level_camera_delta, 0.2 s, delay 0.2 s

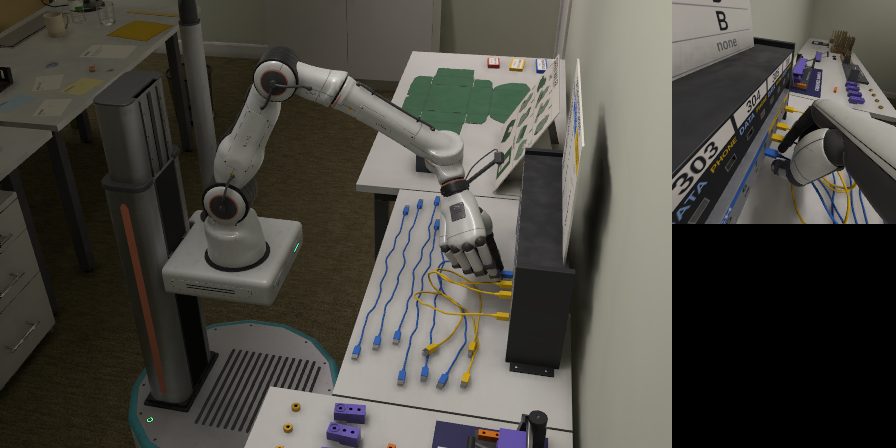R 328 1051 1388, 48 87 -11, -24 1 -97, 5, tips 21 47 177, 22 85 179, 9 62 105, -14 57 94, -31 55 85. Base. Camera 1144, -2 55 83, 100 3 0

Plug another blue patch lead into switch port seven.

R461459513499497501515t500488500i499513500m500500500r500500500l500500500 B500500500
